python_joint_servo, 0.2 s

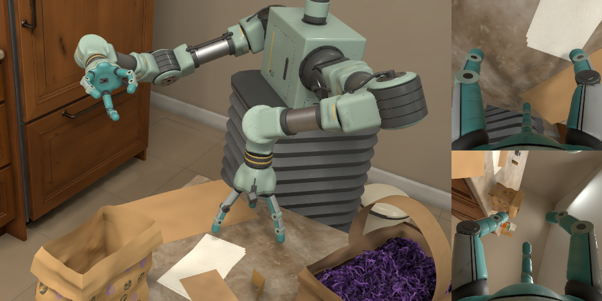R joints 64 2 -38 64 -92 79 104, 572 162 1143, -13 99 -11, 7 12 99, 72, tips 0 -44 147, 38 22 146, -38 22 146. L joints -17 111 -2 136 -115 76 36, 296 409 950, 0 6 -100, 99 11 1, 142, tips 0 82 147, 72 -41 147, -71 -41 147. Torso joints 382. Camera 708 1365 1711, -29 -82 -49, -96 27 11
right.servo_j([1.124, 0.044, -0.670, 1.124, -1.612, 1.382, 1.814])
right.gripper.move(0.072)
right.move_thumb(0.000, -0.044, 0.147)
right.move_index(0.038, 0.022, 0.146)
right.move_middle(-0.038, 0.022, 0.146)
left.servo_j([-0.303, 1.932, -0.035, 2.378, -1.999, 1.322, 0.626])
left.gripper.move(0.142)
left.move_thumb(0.000, 0.082, 0.147)
left.move_index(0.072, -0.041, 0.147)
left.move_middle(-0.071, -0.041, 0.147)
torso.move(0.382)

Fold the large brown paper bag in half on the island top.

right.servo_j([1.124, 0.044, -0.670, 1.123, -1.612, 1.382, 1.813])
right.move_index(0.038, 0.022, 0.147)
right.move_middle(-0.038, 0.022, 0.147)
left.servo_j([-0.125, 1.897, -0.190, 2.393, -2.014, 1.368, 0.755])
left.move_index(0.071, -0.041, 0.147)
left.move_middle(-0.071, -0.040, 0.147)
